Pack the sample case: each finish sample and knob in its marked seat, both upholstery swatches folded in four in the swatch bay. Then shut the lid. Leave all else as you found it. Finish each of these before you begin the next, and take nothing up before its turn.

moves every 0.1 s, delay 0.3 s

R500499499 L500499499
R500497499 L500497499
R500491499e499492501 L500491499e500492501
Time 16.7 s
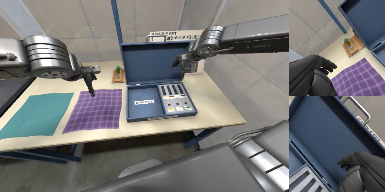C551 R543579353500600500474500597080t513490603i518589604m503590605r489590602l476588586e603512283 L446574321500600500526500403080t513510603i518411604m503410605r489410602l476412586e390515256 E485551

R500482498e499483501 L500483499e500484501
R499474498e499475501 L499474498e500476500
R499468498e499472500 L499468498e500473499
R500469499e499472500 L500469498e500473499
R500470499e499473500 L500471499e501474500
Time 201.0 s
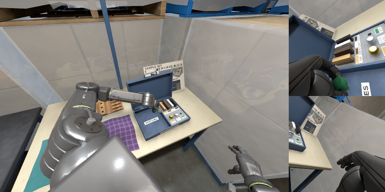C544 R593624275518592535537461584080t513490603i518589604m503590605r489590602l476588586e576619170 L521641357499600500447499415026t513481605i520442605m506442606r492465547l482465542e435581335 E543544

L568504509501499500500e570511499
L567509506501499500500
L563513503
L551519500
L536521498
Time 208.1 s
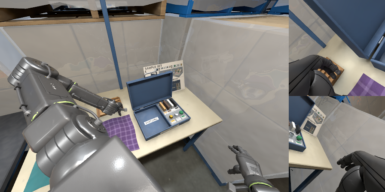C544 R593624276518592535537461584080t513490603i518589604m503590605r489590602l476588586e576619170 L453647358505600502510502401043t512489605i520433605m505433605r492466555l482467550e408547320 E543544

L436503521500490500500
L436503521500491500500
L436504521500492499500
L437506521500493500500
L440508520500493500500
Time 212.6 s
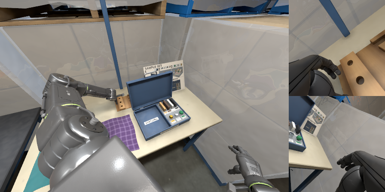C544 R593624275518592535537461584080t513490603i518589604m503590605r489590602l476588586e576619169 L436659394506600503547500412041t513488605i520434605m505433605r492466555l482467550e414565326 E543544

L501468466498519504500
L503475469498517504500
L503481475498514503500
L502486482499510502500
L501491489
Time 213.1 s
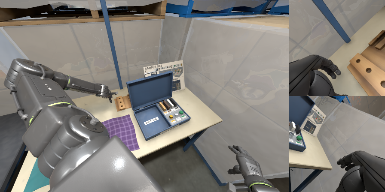C544 R593624275518592535537461584080t513490603i518589604m503590605r489590602l476588586e576619170 L432642383502600502528501404041t512488604i520434605m505433605r492466555l482467550e406547318 E543544

L501496494500503500500
L500498497
hold
hold
hold
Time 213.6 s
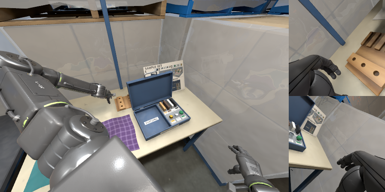C544 R593624276518592535537461584080t513490603i518589604m503590605r489590602l476588586e576619170 L433637378500600501517501401041t512488604i520434605m505433605r492466555l482467550e404540313 E543544

hold
L501499498
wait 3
L500498498
R500495498e500494500 L500494498e499496499
R500486498e500486500 L500486498e499488499
R500477498e500478500 L500477498e499479499
R500470499e501474501 L500470498e499473499
R500468499e502472502 L500467499e500470498
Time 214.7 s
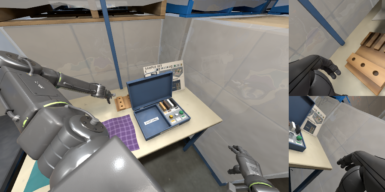C544 R593624275518592535537461584080t513490603i518589604m503590605r489590602l476588586e576619170 L433637377500600500516500401041t512488604i520434605m505433605r492466555l482467550e404539313 E543544

R500469499e502473501 L500468499e500471499
R500475498e499474499 L500474499e500474501
R500484498e497479498 L500483498e501482502
Re497487498
hold
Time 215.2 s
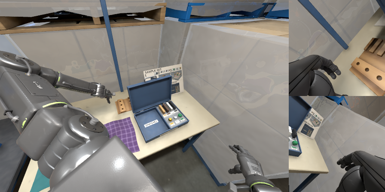C544 R593623276518592535537461584080t513490603i518589604m503590605r489590602l476588586e577619170 L433636377500600500517500401041t512488604i520434605m505433605r492466555l482467550e403539312 E543544

hold
hold
hold
Rr500498500
Ri501500500m501500500r500479500l501492504
Ri502500500r501454487l503466504
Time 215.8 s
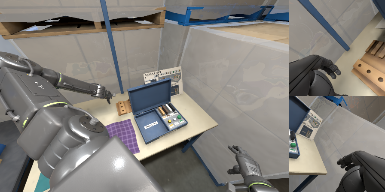C544 R593625275518592535537461584080t513490603i518589604m503590605r489590602l476588586e576619170 L433638377500600500516500401041t512488604i520434605m505433605r492466555l482467550e403540313 E543544

Rm502500500r502450465l506448486
Rr502467455l505456464
Rr501490469l503479463
Rr501499486l500497479
Rr500500496l500500494
R500501499t500503501i500494501m500497500l500501496 L501499497500501500500t500497500i500504500m500504500
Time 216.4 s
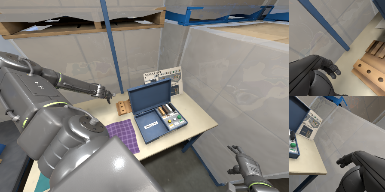C544 R593625275518592535537461584080t513490603i520589604m505590605r491535570l482536574e576619170 L433637377500600500516500401041t512488604i520434605m505433605r492466555l482467550e404540313 E543544

R497506501498501501500t500509501i500488501m500491500r500500499 L506502491500504500500t500495500i500505500m500505500
R493514504496503502500t500511501i500486501m500488500 L513504484500509500500i500506500m500505500
R489523508494504504500t500512500i500488500m500488500 L521508475500514500500t500496500i500504500m500505500
R486530511492505505500t500511500i500489500m500488500 L526510468500518500500t500496499i500503499m500503499
R483535513491506505500t500512500i500489500m500488500 L530512463500521500500t501484496i499508498m500508497r500500498l500500498
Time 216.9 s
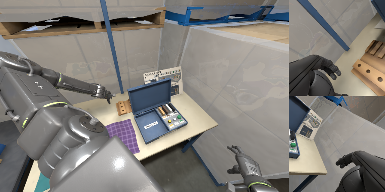C544 R593625276518592534538462584079t513493604i520582605m505586605r492534556l482533551e576620170 L434638376500600500515500401036t512486605i520437606m505436605r492466555l482467550e403540313 E543544

R482538514490507505500t500514500i500489500m500488500 L532512461500522500500t500498500i500502500m500501500r499500500l500501500
R481540515490507506500t500512500i500495500m500489500 L533513460499522499500t501492498i499505499m500505499r500500499l500500499
R482539515490507506500t500503500i500495500m500495500 L532512461499522499500t500507502i500496501m500497502r500500501l500500501
R483535513491506505500t500503500m500496500 L530512463499521499500
R486529510492505504500t500502499i500497499m500498499 L526510467500518500500
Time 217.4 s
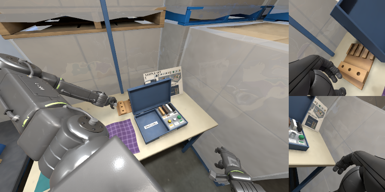C544 R587639280513597522547474585041t513512605i520564606m505567605r492534556l482533550e568626179 L444642364499600501489501401017t513474603i520445604m505444604r492466554l482467549e403541312 E543544

R490521507494504503500t501513497i500493498m500493498r500500498l501500499 L520508475500514500500
R494514504496503502500t500502500i500499500m500499500r500500499l501500500 L514505482500509500500
R496507502t500508499i500497500m500496500r500500498l500500499
Rt499495501i500504501m500503501r500500501l500500501
L501499498500501500500
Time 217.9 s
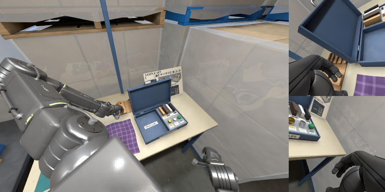C544 R580653286507599508555489583024t513521604i520557605m505558604r492534555l482533550e560630189 L457647349500600500461500408026t513480605i520441605m505441606r492466555l482467550e403545313 E543544

hold
hold
hold
hold
R501500498
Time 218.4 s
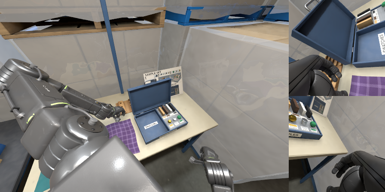C544 R579655287507600506557491582027t512520604i520559605m505559605r492534556l482533550e559631191 L459648347500600500457500410027t513481605i520441605m505441606r492466555l482467550e403546314 E543544

hold
R501500498
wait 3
L505500499500502500500
L515503501502506501500
L532506502503511501500
L550509502505517501500
L568511500507521501500
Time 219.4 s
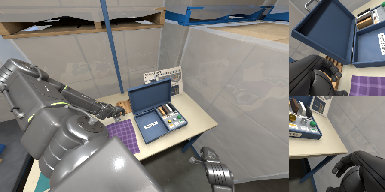C544 R579655286507600506557491582027t512520604i520559605m505559605r492534556l482533550e559630191 L459648347500600500456500410027t513481605i520441605m505441606r492466555l482467550e403546314 E543544

L583512495508524500500
L594511488509524499500e536563526
L600508481508523498500e539573518
L600504474507520497500e540581506
L593500471505517496500e541584492
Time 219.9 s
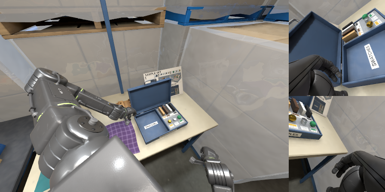C544 R579655286507600506557491582027t512520604i520559605m505559605r492534556l482533550e560630191 L481653348499600507436505424027t513481605i520441605m505441606r492466555l482467550e411559323 E543544

L582496471503512496500e540583479
L567496473501508497500e537579468
L552496477498504498500e534571459
L537499481496502499500e530561454
L524502485494501500500e525550454
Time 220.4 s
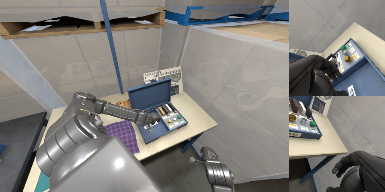C544 R579655286507600506557491582027t512520604i520559605m505559605r492534556l482533550e559630190 L522655338506599516417514447027t513481605i520441605m505441606r492466555l482467550e428593325 E543544

L513504488494500501500e520539458
L506505491495499501500e515528465
L502504494497499501500e510517475
Le506509486
L500500498499500500500
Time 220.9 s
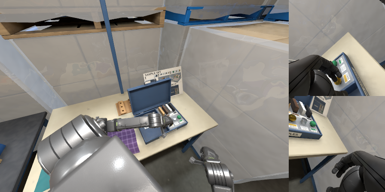C544 R579655286507600506557491582027t512520604i520559605m505559605r492534556l482533550e559630191 L538654330507599509415511449027t513481605i520441605m505441606r492466555l482467550e440618308 E543544

hold
hold
hold
B500500501
B498502506
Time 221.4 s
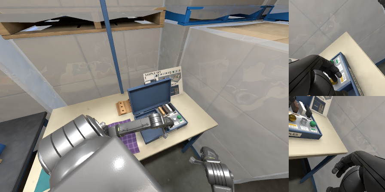C544 R579655286507600506557491582027t512520604i520559605m505559605r492534556l482533550e559630191 L539656329506600506415508448027t513481605i520441605m505441606r492466555l482467550e443622301 E543544

B495505514
B492509523
R497499499500500500500 B490512532
B487515541
B484518548
B482521555
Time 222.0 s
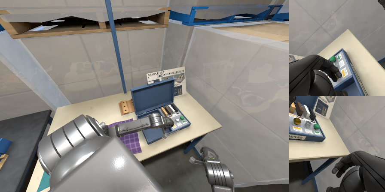C544 R578655286506600506557491582027t512520604i520559605m505559605r492534556l482533550e558630191 L538656329506600506415508448027t513481605i520441605m505441606r492466555l482467550e441622301 E543544

B480522561
B478524567
B476526572
R499499499 B474527576
B473528579
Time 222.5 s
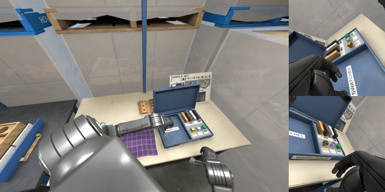C544 R578655286506600506557491582027t512520604i520559605m505559605r492534556l482533550e559630190 L539656329506600506415508448027t513481605i520441605m505441606r492466555l482467550e442622301 E543544

B473529581
L500499498 B473529581
B472528581
B473528580
B474528579
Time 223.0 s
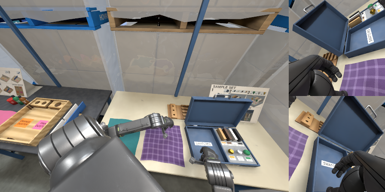C544 R579655286506600506557491582027t512520604i520559605m505559605r492534556l482533550e559630190 L539656329506600506415508448027t513481605i520441605m505441606r492466555l482467550e443622301 E543544

B475527575
B476525571
B478524566
B480522560
B482520554
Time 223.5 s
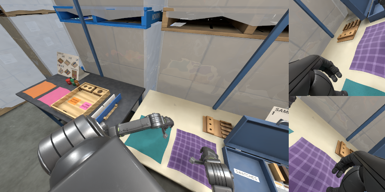C544 R579655286506600506557491582027t512520604i520559605m505559605r492534556l482533550e559630190 L539656329506600506415508448027t513481605i520441605m505441606r492466555l482467550e443622301 E543544

B485517547
B488514539
B490511530
B493508521
B496505512
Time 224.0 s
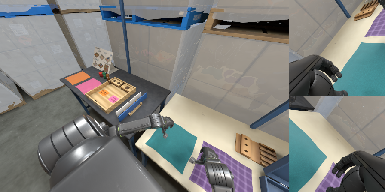C544 R579655286507600506557491582027t512520604i520559605m505559605r492534556l482533550e560630191 L540656329507600506415509448027t513481605i520441605m505441606r492466555l482467550e444622301 E543544

hold
hold
hold
E490502
E465507
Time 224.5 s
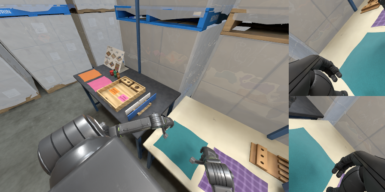C544 R579655286507600506557491582027t512520604i520559605m505559605r492534556l482533550e560630191 L540656329507600506415509448027t513481605i520441605m505441606r492466555l482467550e444622301 E543544

E432513
E399519
E374524
E362526
E364526
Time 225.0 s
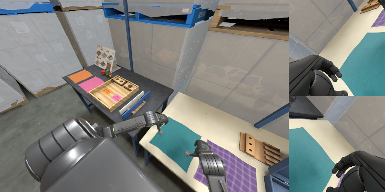C545 R571655296506600507546491588027t512520604i520559605m505559605r492534556l482533550e563630199 L527655333506600506422508438027t513481605i520441605m505441606r492466555l482467550e435622294 E536545

E380523
E408517
E444510
hold
hold
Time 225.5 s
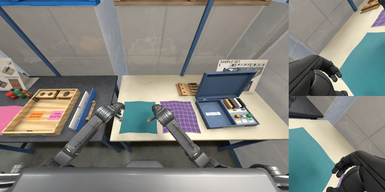C553 R511652328500600509479491597027t512520604i520559605m505559605r492534556l482533550e568627248 L453652328500600509480508402027t513481605i520441605m505441606r492466555l482467550e408619239 E497553

hold
hold
hold
hold
R499509504499499500500 L501509503499498500500
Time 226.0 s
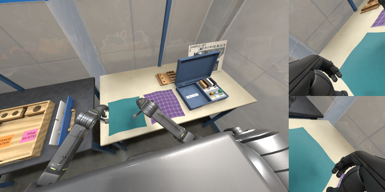C555 R492651329498600509460491591027t512520604i520559605m505559605r492534556l482533550e563627262 L435652318499600508499508400027t513481605i520441605m505441606r492466555l482467550e408618222 E485555

R498519509498499500500 L500519508498496499500
R497527513497498499500 L500527512497494499500
R496530515497498499500 L499530515497494499500
R496532516497498499500 L499532515497493500500
R496532516497498500500 L499533514497493500500
R496532514497498500500 L500532513497493500500
R497530513497498500500 L500531512497494499500
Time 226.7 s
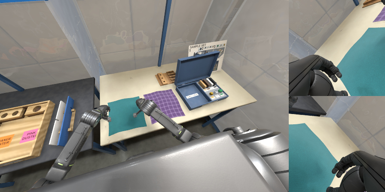C555 R491660333499600505458495591027t512519604i520559605m505559605r492534556l482533550e561626265 L435660322499600505505505400027t513481605i520441605m505441606r492466555l482467550e412621225 E485555

R498527509 L500527509
R499522506 L500522505499497500500
R499519502 L500518501
R500515500500500500500 L500515499
hold
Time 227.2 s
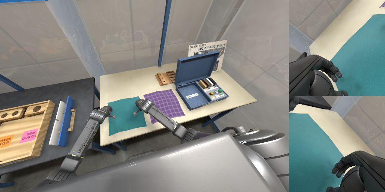C555 R489673339500600501456499590027t512519604i520559605m505559605r492534556l482533550e557626269 L434674327500600500514500401027t513481605i520441605m505441606r492466555l482467550e419623231 E485555

R501504499 L501504499
hold
hold
Lm501499500
hold
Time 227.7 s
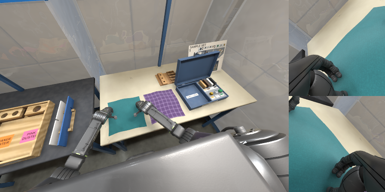C555 R489679340500600500456500590027t512519604i520559605m505559605r492534556l482533550e555626269 L434679328500600500515500401027t513481605i520441605m505441605r492466555l482467550e421624232 E485555

hold
hold
R499500500t501500501
Li501500500
R499500499
R499500499
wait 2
Lm499499501
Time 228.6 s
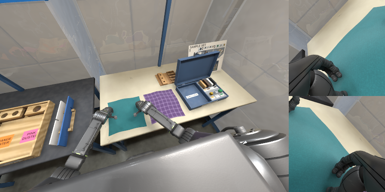C555 R489679340500600500456500590027t512519605i520559605m505559605r492534556l482533550e555626270 L434679328500600500515500401027t512481604i520441605m506441605r492466555l482467550e421624233 E485555

Rt500507500i500495500m500495500 Lt500495500i500505500m500504500
hold
Rt500507499i500495500m500495500 Lt500495500i499505500m500505500
Rt500507499i500495500m500495500 Lt500495500i499505500m500505500
Ri500495500m500495500 Lt500495500i500505500m500505500
Rt500504500i500494500m500495500 Lt500495500i500505500m500505500
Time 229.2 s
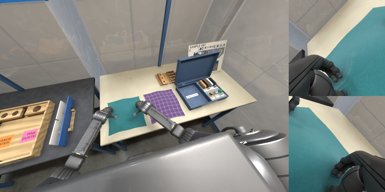C555 R488679340500600500456500590020t512523605i520556605m505556605r492534556l482533550e555626270 L434679328500600500515500401021t512478605i520444605m506444605r492466555l482467550e421624233 E485555

Rt500504500i500494500m500495500 Lt500495500i500506500m500505500
Rt500504500i500494500m500495500 Lt501494500i500506500m500505500
Rt500505500i500494500m500494500 Lt501494500i500506500m500505500
Rt500505500i500494499m500494500 Lt500494499i500506499m500505500
Rt500505500i500493498m500494500 Lt500493499i500506499m500505500
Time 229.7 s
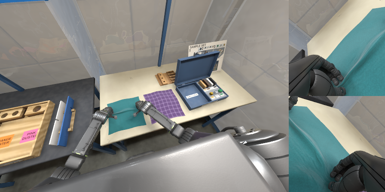C555 R488679340500600500456500590006t513530605i520548606m505549606r492534556l482533550e555626270 L434679328500600500515500401009t512473605i520451606m506451605r492466555l482467550e421624233 E485555

Rt500506499m500494499 Lt500493500i500506499m500505500
Rt500507499m500495499 Lt500498500m500506500
Rt501510497i498497499m499496498r500500499l500500499 Lt501490497i498505498m499505498
Rt501516494i497494498m499493496r500500497l500500498 Lt502481493i496508497m498509496r500500498l500500498
Rt502521491i496491496m498491494 Lt502475490i495510496m498510494l501500498
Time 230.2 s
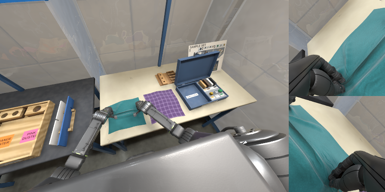C555 R488679340500600500456500590000t513534605i521541605m506542606r492534556l482533550e555626270 L434679328500600500515500401000t512469606i521458606m506457606r492466555l482467550e421624233 E485555

R501495499l501500498 L499497499r500500497
R501487499r500500498l501500498 L499489499l501500498
R501478500i497489495r500500498 L499479499i498511495r500500498
R500472499m498493496r500500498l500500498 L500472499r500500498l500500498
R500475499r500500498l500500498 L501475498r500500498l500500498
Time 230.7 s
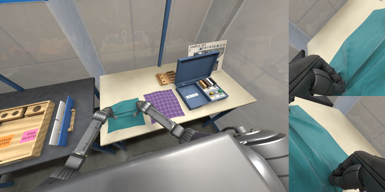C555 R488679340500600500456500590000t514538605i519542606m506539604r492534553l482533548e555626270 L434679328500600500515500401000t512468606i518459605m505459606r492466553l482467548e421624233 E485555

R500484499i499488495r500500498 L501484498r500500498
Rt501505498i502496499m500501500r500500498l500500498 Lr500500498l500500498
Rt501505498r500501499l500501499 Lr500499498
Rt500503499i499498499m501501500r500501501l500500501 Ll500499499
Rt500502499r500500503l500500502 Lr500499499l500499499
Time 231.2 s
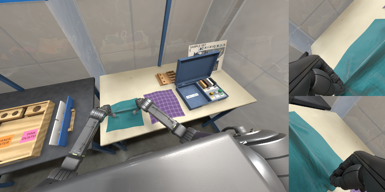C555 R488670340500600500456499590000t512538604i518542606m504538604r492534550l482533545e557626270 L434670328500600500516500401000t511469606i514458605m506459606r492466550l482467545e419623232 E485555

Rt499500499i499499499m500501500l500500503 Lr500499499
Rt500501500r500500503l500500503 Ll500499499
Rt500502499r500500503 L500500499
Rt500503499 L499500499r499499499
Rt500502499
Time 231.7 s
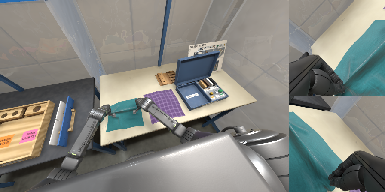C555 R488669340500600500456500590000t513536605i520541605m505540605r492534551l482533546e557625270 L434670328500600500516500401000t511469606i515458605m506459606r492465548l482466543e419623232 E485555

Rt500503499
hold
Rr500500499
Ri501501500
hold
hold
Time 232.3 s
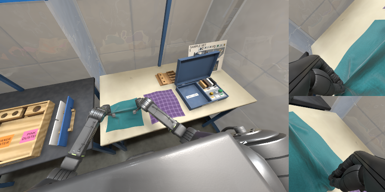C555 R488669340500600500456500590000t513536605i520541605m505541604r492534554l482533549e557625270 L434670328500600500516500401000t511469606i515458605m506459606r491464547l482465543e419623231 E485555

hold
Rt499502498
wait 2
Rt500504499m499500500l500500499
Rt499500500i501505501m500504501
Rt499490501i502512502m500513502r499500501l500500501
Rt499481500i501518501m500519501r499500502l500499502
Rt500482500i501515500m500517500r500500502
Rt500489500i500510498
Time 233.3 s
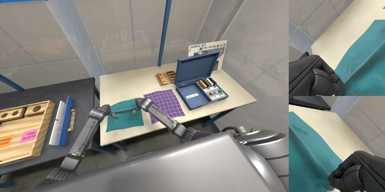C555 R488669340500600500456500590000t513536604i521541605m504541604r492534553l482533548e557625270 L434670328500600500516500401000t511469606i515458605m506459606r491464547l482465543e419623231 E485555

Ri499507499
Rm501501500
Ri499502500
R496504500
R490509502t501501500m500499500e494497510
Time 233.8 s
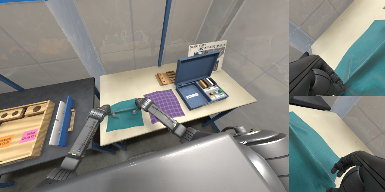C555 R488669340500600500456500590030t512517604i521559606m504561605r492534555l482532550e557625270 L434670328500600500516500401000t511469606i515458605m506459606r491464547l482465543e419623231 E485555

R488513503e495496515
R491515503e496496513
R496515502
R499514500500500500500
R500513499
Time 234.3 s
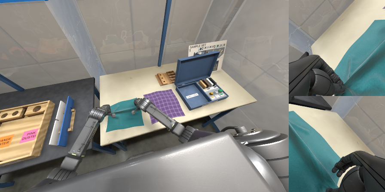C555 R486672341500600500456500590031t512517604i520561606m505561605r492534555l482532550e555625273 L434670328500600500516500401000t511469606i515458605m506459606r491464547l482465543e419623232 E485555

R500512499
R500509499
hold
hold
R501501499
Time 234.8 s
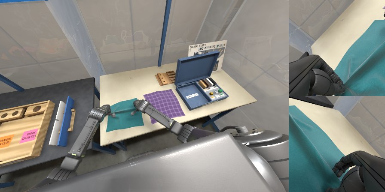C555 R485678341500600500456500590030t513518604i520561606m505561605r492534555l482532550e554625274 L434670328500600500516500401000t511469606i515458605m506459606r491464547l482465543e419623232 E485555

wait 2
Rt500504500i500495500m500496500
Ri500494500m500495500
Rt500504500i500494500m500495500
Rt500504500i500494500m500495500
Rt500504500i500494500m500495500
